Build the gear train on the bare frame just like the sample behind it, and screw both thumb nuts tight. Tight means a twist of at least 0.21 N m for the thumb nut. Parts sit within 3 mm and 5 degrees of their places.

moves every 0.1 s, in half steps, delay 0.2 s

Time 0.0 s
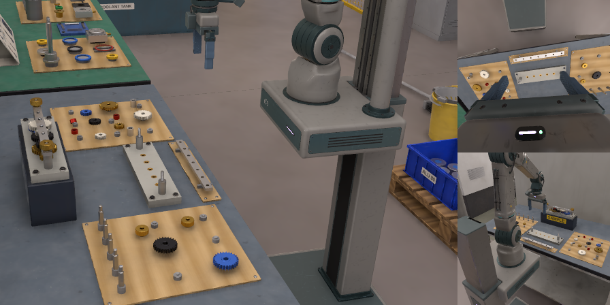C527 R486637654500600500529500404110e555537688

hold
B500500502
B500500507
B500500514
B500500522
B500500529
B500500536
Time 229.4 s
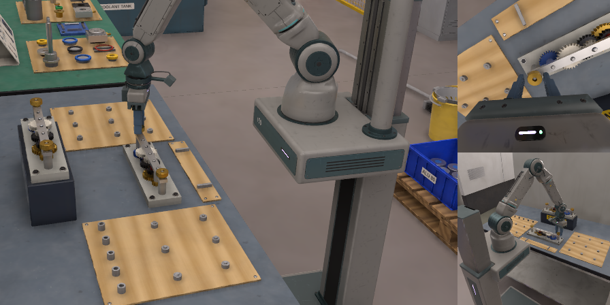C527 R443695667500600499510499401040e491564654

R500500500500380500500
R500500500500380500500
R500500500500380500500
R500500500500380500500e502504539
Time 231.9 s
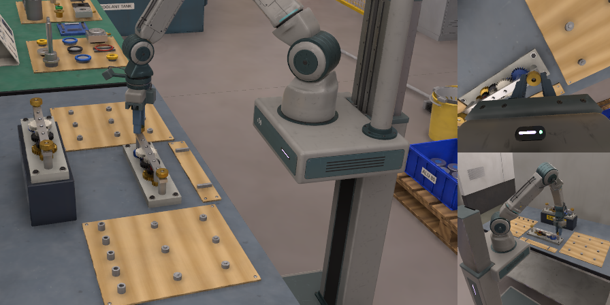C527 R443695667500600500530500595029e493566684

R500500500500620500500
R500500502500620500500
R500500502500620500500
R500500502500620500500
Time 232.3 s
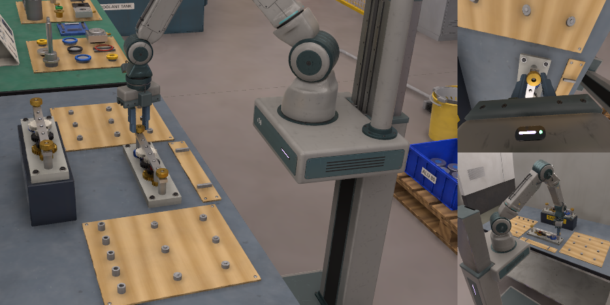C527 R443695667500600500586500551029e492565677

R500500502500620500500
R500500502500620498500
R500500502500620498500
R500500502500620500500
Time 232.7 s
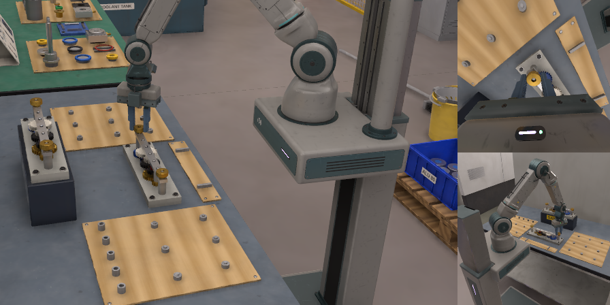C527 R443695667500600500596500471029e492563668

R500500502500620500500
R500500502500620500500e496504446
R499500504502618500500
R499500504502618498500
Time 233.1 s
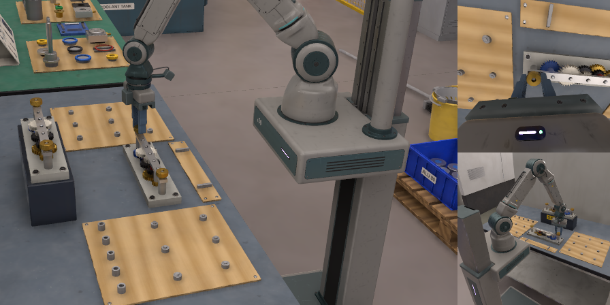C527 R443695666500600499542499409029e491563659

R499500504500620500500
R499500504500620500500
R499500504502620500500
R499500504502620500500
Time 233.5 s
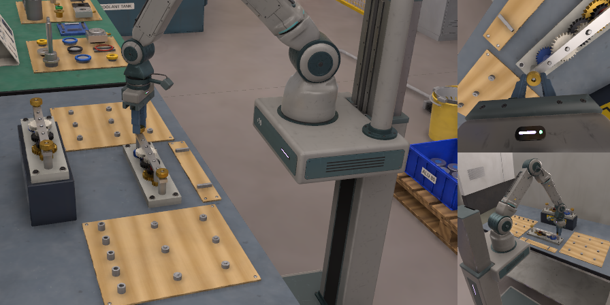C527 R443695666500600499452499412029e490565647

R499500506502620500500
R501500506502620500500
R501500506502620500500
R501500506502620500500
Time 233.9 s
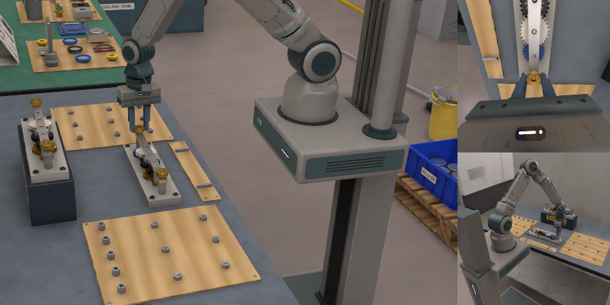C527 R443695666500600499406500466029e490567640

R501498506502620500500
R501498506502620500500
R501498506502620500500
R501498506502620498500
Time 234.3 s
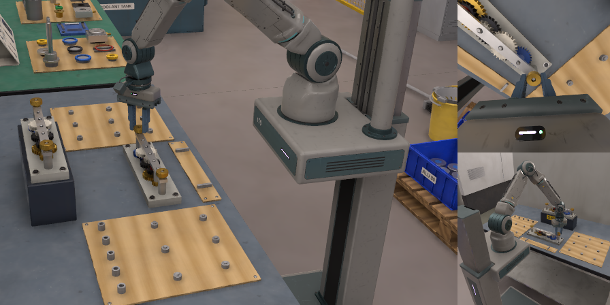C527 R443695666500600499411500547029e489571631

R501498506502620498500
R501498506502620500500
R501498506502622500500
R501498506502596500500
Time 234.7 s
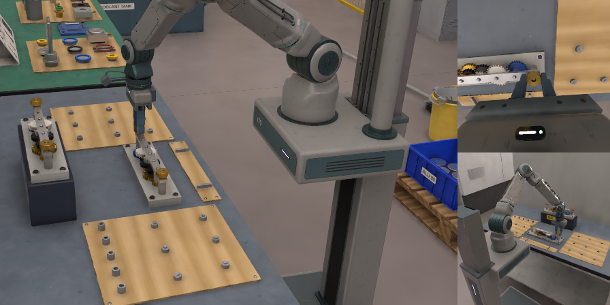C527 R443695666500600499485501599029e488578620

R501498506502552500500
hold
hold
hold
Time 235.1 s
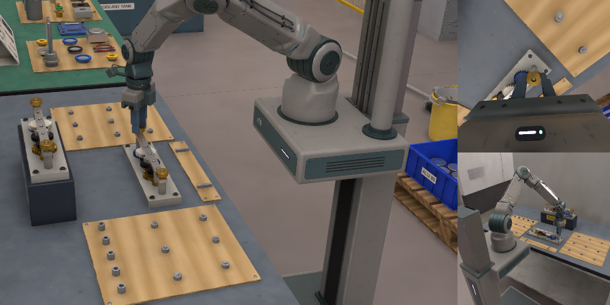C527 R443695666500600499538501593029e488581616

R501498506502498500514
R501498506502498500511
hold
hold
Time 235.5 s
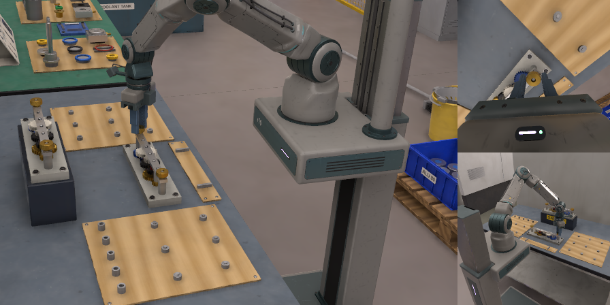C527 R442695667500600499539501592042e488581616

R502502498500474498500e500500500
R502502498500430498500
R500500500500396498500
R500498502500382500500
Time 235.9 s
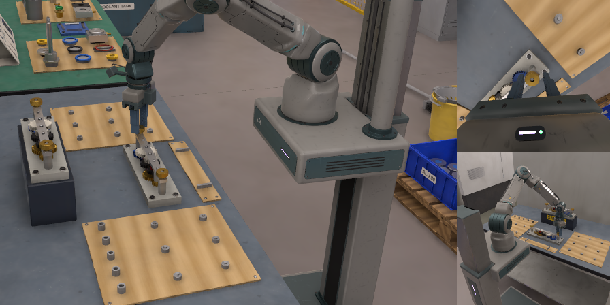C527 R443695667500600500528500596040e488581616

R500500502500380500500
R500500500498380500500
R500500498498380498500e502474541
R500498500500380498500
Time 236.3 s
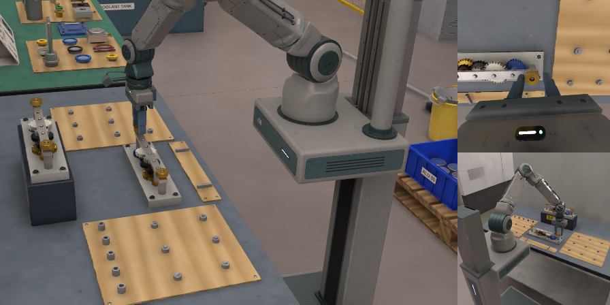C527 R443695667500600500450500586040e489576623

R500500500500380500500
R500500500498380500500
R502500500498380500500
R500500500500380500500
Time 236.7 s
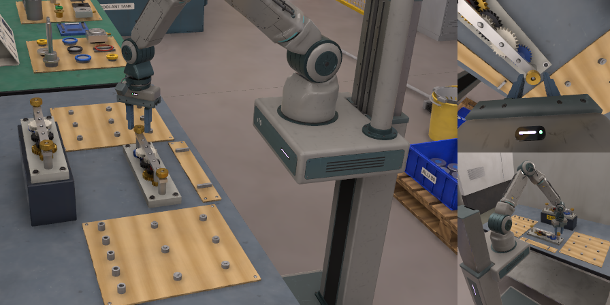C527 R443695667500600500402500521040e489571632

R500500500500380500500
R500500500500380498500
R500500500500380498500
R500500498500380500500e502490539
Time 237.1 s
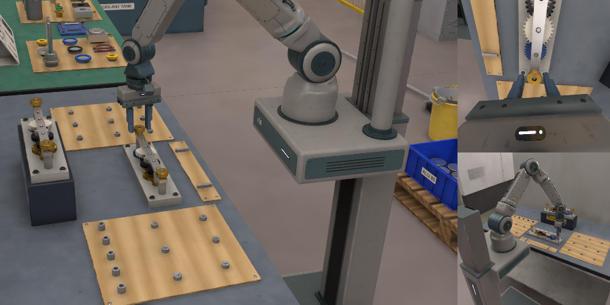C527 R443695667500600500419500441040e490567642

R500500498498380500500
R500500500498380500500
R498500500500380500500
R500498500500382500500
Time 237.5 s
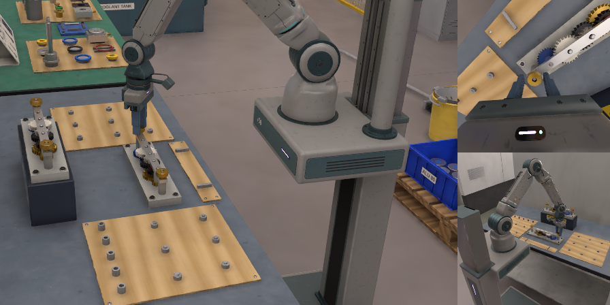C527 R443695667500600500489500401040e490565651

R500500498500382500500
R500500500500380500500
R500500500500380500500
R500500500500380500500
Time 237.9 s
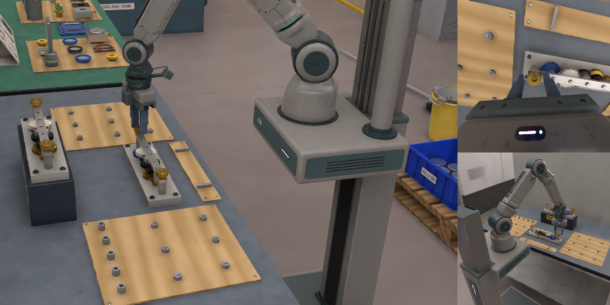C527 R443695667500600500566500425040e491563660

R500500500498380500500
R500500500498380500500
R500500500500382500500e503504537
R502500498500382500500
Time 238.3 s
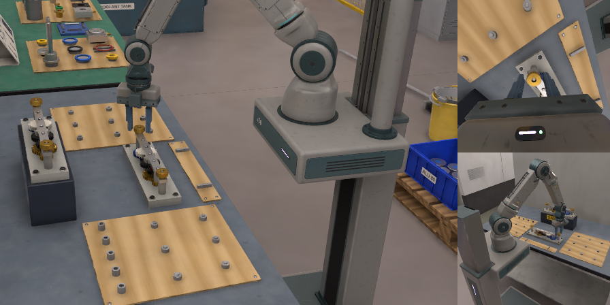C527 R443695667500600500600500499040e492564670

R500500498500380500500
R500500500500380502500
R500500500500380502500
R502500498500380500500
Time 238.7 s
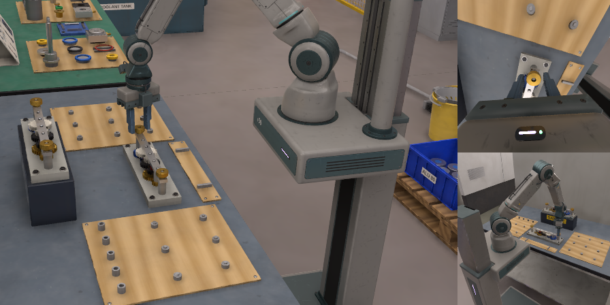C527 R443695667500600500568500573040e492565678

R500500500500406500500
R500500502498450500500
hold
hold
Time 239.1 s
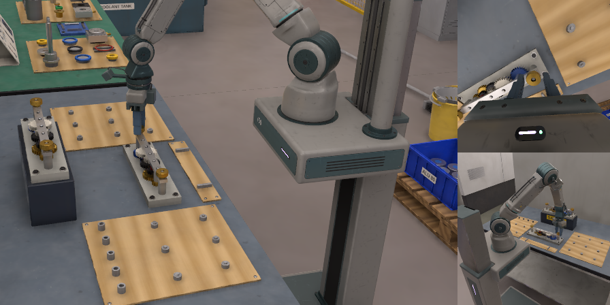C527 R443695667500600500503500600040e493567687

hold
R500500500500500500460
hold
R500500500
hold
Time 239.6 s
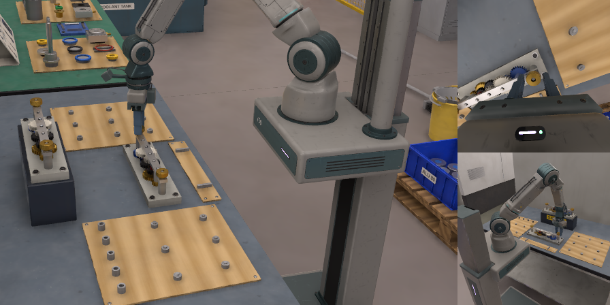C527 R443695667500600499501501600029e493568688

R500500500500526500500
R500500500500570500500
R500500500502606500500
R500500500500618498500
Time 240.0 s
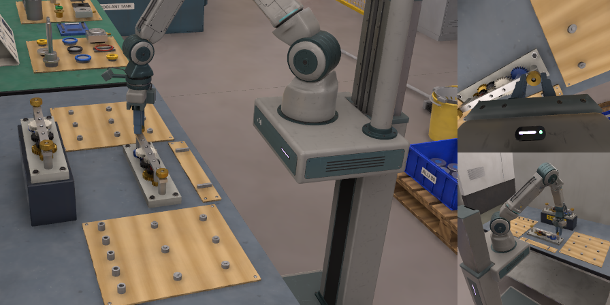C527 R443695667500600499512501599029e493568688

R500500502500620498500
R500500502500620498500
R500500502502620498500
R500500502502620498500
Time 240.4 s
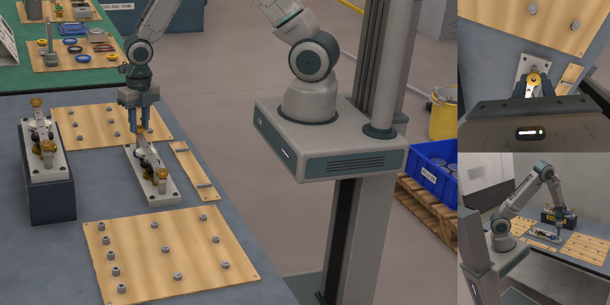C527 R443695667500600499580500560029e492565680

R500500502502620498500e495494444
R500500502502620498500
R500500502500620498500
R500500502500620500500
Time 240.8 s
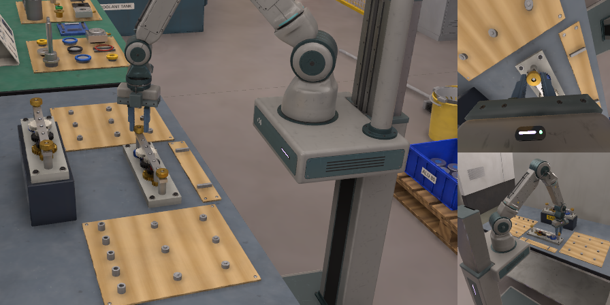C527 R443695667500600499598500481029e492564670

R500500502500620500500
R500500502502620500500
R499500504502620498500
R499500504500618498500
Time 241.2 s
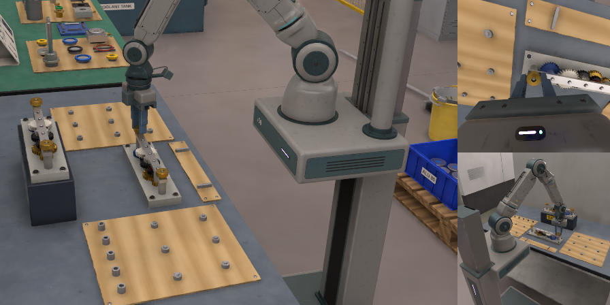C527 R443695666500600499552499414029e491563661

R499500504502618500500
R499500504502620500500
R499500504502620500500
R499500504502620500500
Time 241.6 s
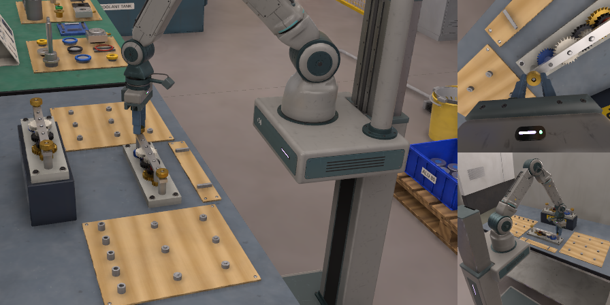C527 R443695666500600499472499404029e490564652

R501500504502620500500
R501500504502620500500
R501500506502620500500e497522442
R501500506502620500500
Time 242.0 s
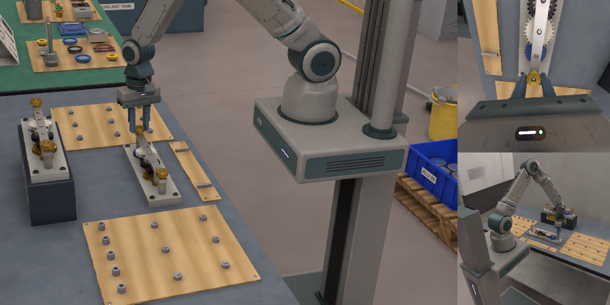C527 R443695666500600499410500456029e489567643

R501500506502620500500
R501498506502620498500
R501498506502620498500
R501498506502620500500
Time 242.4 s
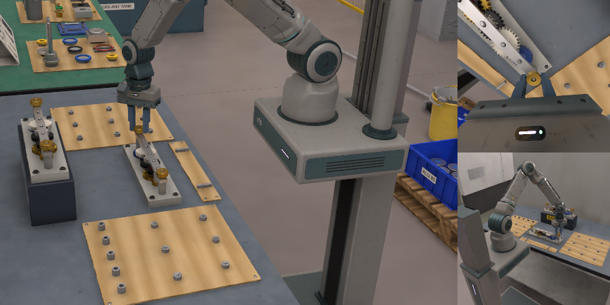C527 R443695666500600499412501547029e489572630

R501498506502620500500
R501498506502620500500
R501498506502620500500
R501498506502620500500
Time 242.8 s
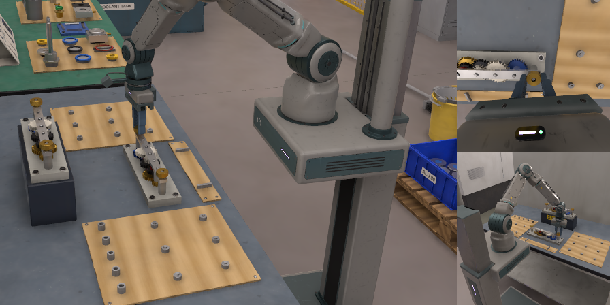C527 R443695666500600499465501594029e488576623

R501498506502596498500
R501498506502552498500
hold
hold
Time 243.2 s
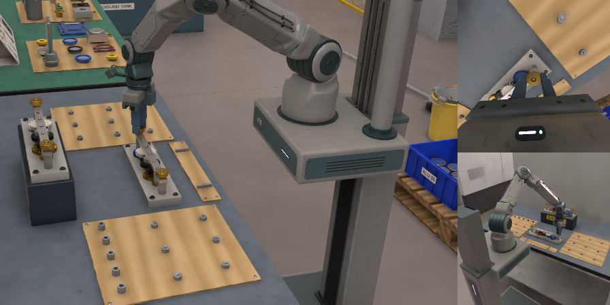C527 R443695666500600499536501593029e488581616

hold
R501498506502500500514
R501498506502500500511
hold
hold
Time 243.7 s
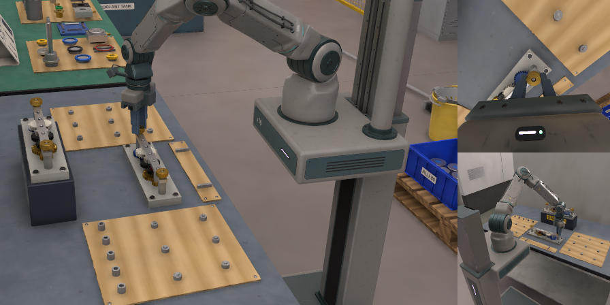C527 R443695666500600499539501592030e488582616

R502502498500474498500
R502502498500430498500e501488515
R500500500500394500500
R500500500500380500500
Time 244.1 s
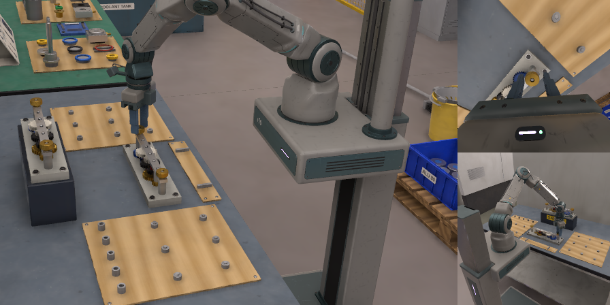C527 R443695667500600499534500594040e488582616

R500498502500380500500
R500500500500380500500
R500500500498380498500
R500500500498380498500e500478541
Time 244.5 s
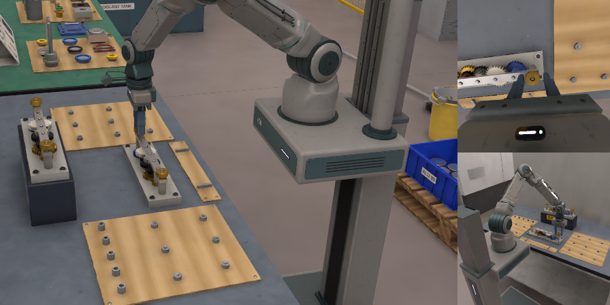C527 R443695667500600500459500591040e489576623

R500500500500380500500
R500500498500380500500
R500498500500380500500
R500500502498380498500
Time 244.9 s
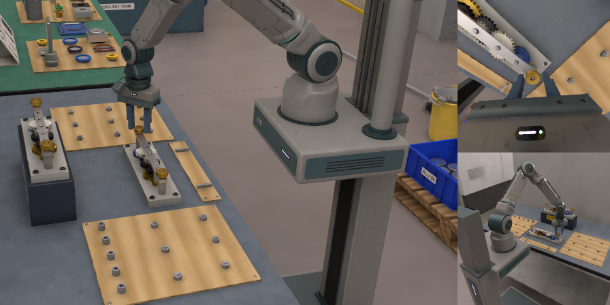C527 R443695667500600500405500531040e489571631

R502500500498380498500
R500500498500380500500
R500500498500380500500
R500500500500380500500
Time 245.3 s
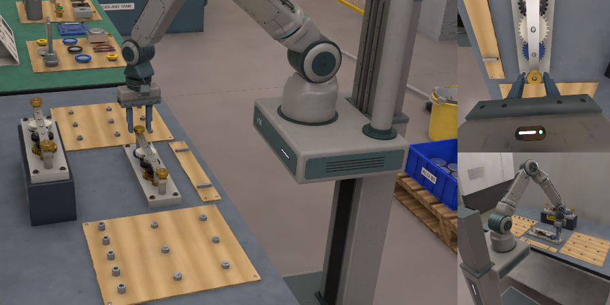C527 R443695667501600500413500450040e489567641

R500500500498380500500
R500500500498380500500
R500500500500380500500
R498498500500380500500
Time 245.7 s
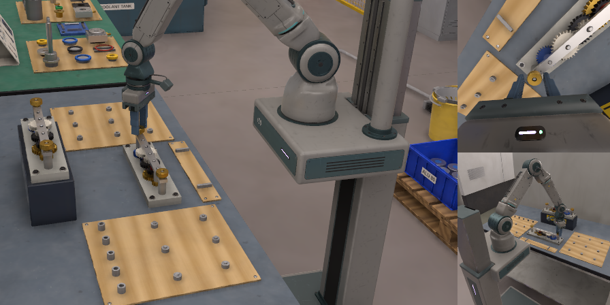C527 R443695667500600500479500402040e490565651

R500500500500382500500e501498537
R500500500500382500500
R500502498500380500500
R500500498500380500500
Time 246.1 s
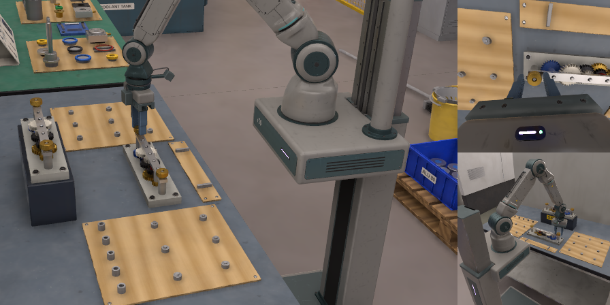C527 R443695667500600500558500418040e491564660

R500500500500380500500
R500500500500380500500
R500500500500380500500
R500500500498382500500
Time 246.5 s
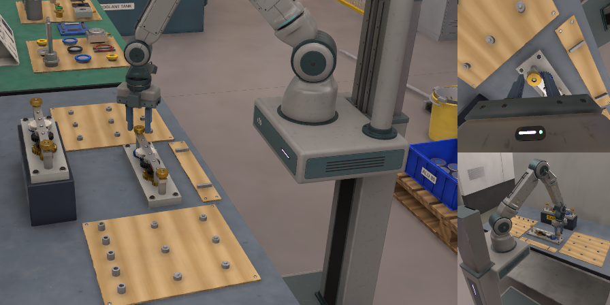C527 R443695667500600500599500488040e491564668

R502500500498382500500
R500500500500380500500
R500500498500380502500
R500500498500380502500e504512542
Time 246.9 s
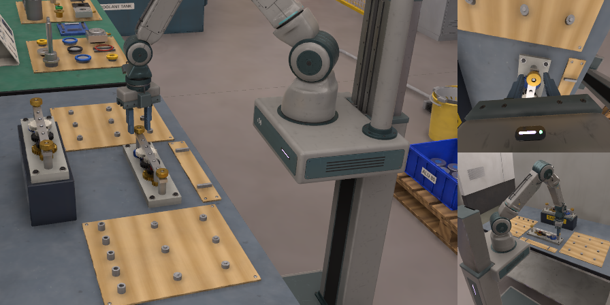C527 R443695667501600500576500565040e492565679

R500500500498406500500
R500500500500450500500
R500500500500486500500
hold
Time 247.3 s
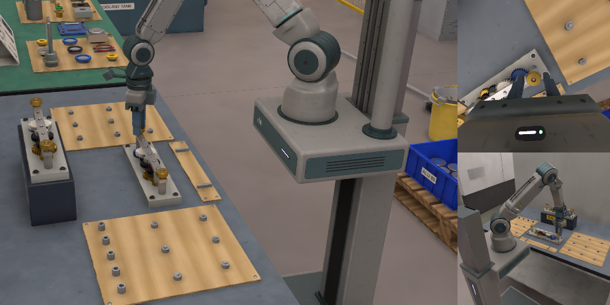C527 R443695667500600500507500600040e493568687

hold
R500500500500500500460
hold
R500500500
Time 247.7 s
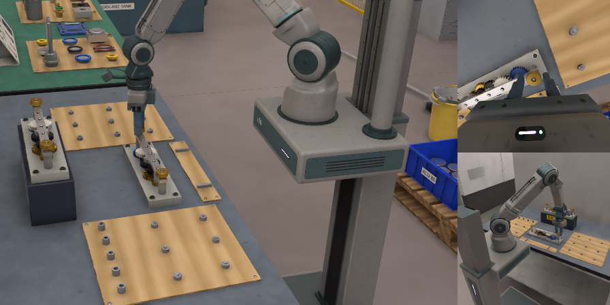C527 R443695667500600500501500600040e493568687

hold
R500500500500508500500
R500500500500548500500
R500500500500590500500
R500500500500614500500
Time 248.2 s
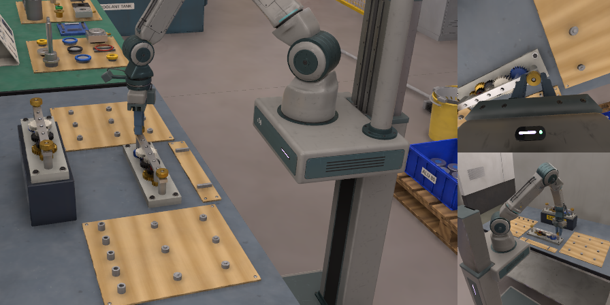C527 R443695667500600500502500600029e493568687

R500500502500620500500
R500500502500620498500
R500500502500620498500
R500500502500620498500
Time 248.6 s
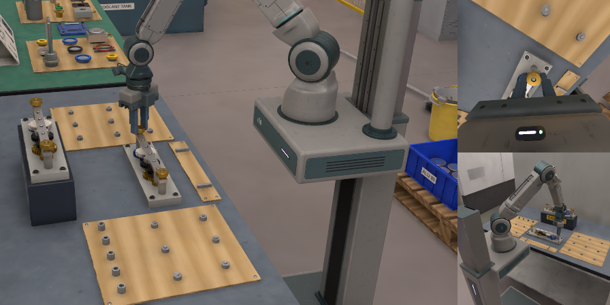C527 R443695667500600500574500568029e492565678

R500500502502620498500
R500500502502620498500
R500500502502620498500
R500500502500620500500
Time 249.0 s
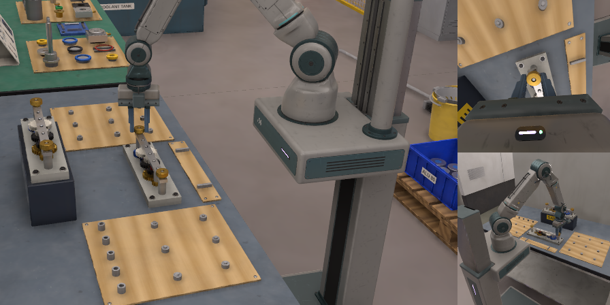C527 R443695666500600499600500501029e491564671

R500500502500620500500e496500446
R500500502500620498500
R499500504502620498500
R499500504502620498500
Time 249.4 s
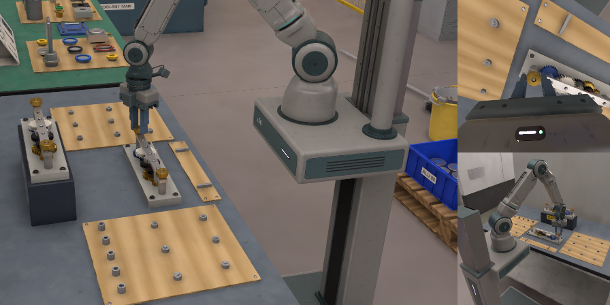C527 R443695666500600499568499427029e491564662

R499500504502620500500
R501500504502620500500
R501498504502620500500
R501498504502620500500
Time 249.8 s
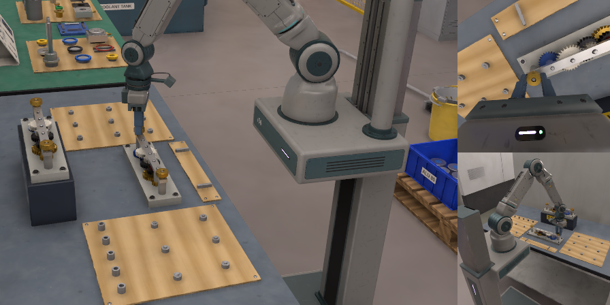C527 R443696666500600499492499400029e490565652

R501498504502618500500
R501498504502618500500
R501498504502620500500
R501498504502620500500
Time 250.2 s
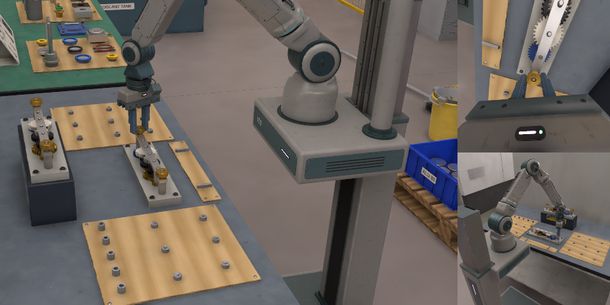C527 R443696666500600499421500439029e489567643

R501498506502620500500
R501498506502620500500
R501498506502620500500
R501498506502620498500
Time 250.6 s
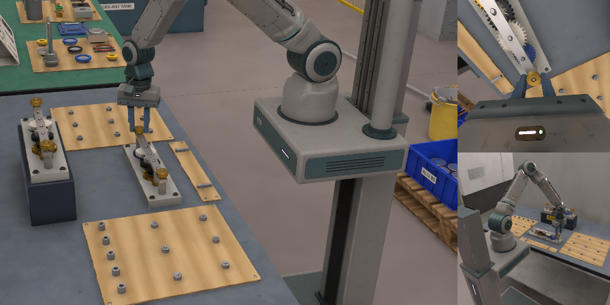C527 R443696666500600499401500517029e489570634

R501498506502620498500
R501498506502622500500
R499498504502622500500
R499500504502622500500e499536455
